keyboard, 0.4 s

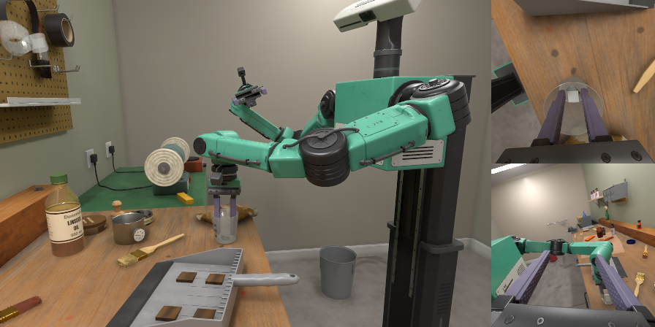R 14 -7 965, 5 7 -100, -94 35 -2, 80. L -59 338 774, -1 100 -7, -100 -1 9, 27. Camera 368, 0 20 98, 100 2 0

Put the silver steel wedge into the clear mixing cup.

L> r8 w1 z8
